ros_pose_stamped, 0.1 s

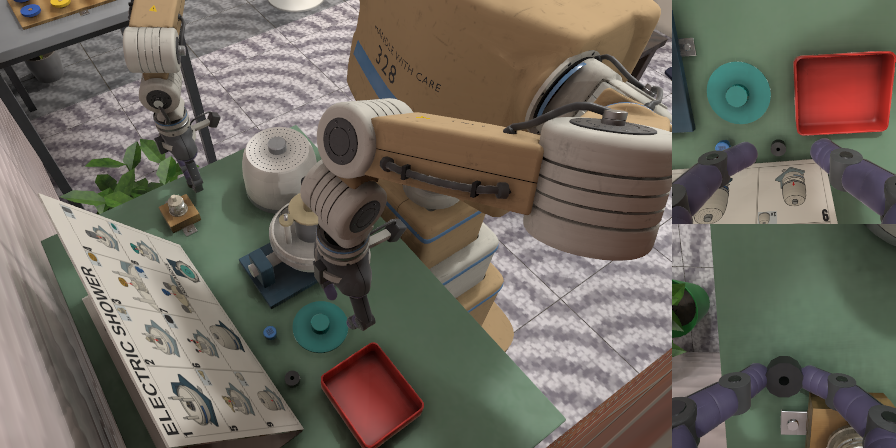R 414 -273 28, 0 0 -100, 1 100 0, 18, tips 0 -17 146, 0 17 146. L 370 200 186, 0 0 -100, 0 100 0, 34, tips 0 26 146, 0 -25 146. Base. Camera 565 477 831, -33 -49 -80, -83 56 0
right_pose: {position: {x: 0.4135, y: -0.2735, z: 0.0279}, orientation: {x: 0.005, y: 1.000, z: 0.001, w: 0.001}}
right_gripper: {position: 0.0177}
right_thumb: {thumb_x: 0.0000, thumb_y: -0.0175, thumb_z: 0.1457}
right_index: {index_x: 0.0000, index_y: 0.0168, index_z: 0.1464}
left_pose: {position: {x: 0.3700, y: 0.2004, z: 0.1862}, orientation: {x: -0.002, y: -1.000, z: -0.001, w: 0.001}}
left_gripper: {position: 0.0345}
left_thumb: {thumb_x: 0.0000, thumb_y: 0.0258, thumb_z: 0.1458}
left_index: {index_x: 0.0000, index_y: -0.0253, index_z: 0.1464}
base: {forward: 0.0000, left: 0.0000, turn_left: 0.000}

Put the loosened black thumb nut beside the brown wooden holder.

right_pose: {position: {x: 0.4143, y: -0.2724, z: 0.0203}, orientation: {x: 0.005, y: 1.000, z: 0.001, w: 0.000}}
right_gripper: {position: 0.0032}
right_thumb: {thumb_x: 0.0000, thumb_y: -0.0039, thumb_z: 0.1408}
right_index: {index_x: 0.0000, index_y: -0.0020, index_z: 0.1385}
left_pose: {position: {x: 0.3700, y: 0.2004, z: 0.1861}, orientation: {x: -0.002, y: -1.000, z: 0.000, w: 0.000}}
left_gripper: {position: 0.0346}
left_index: {index_x: 0.0000, index_y: -0.0255, index_z: 0.1463}
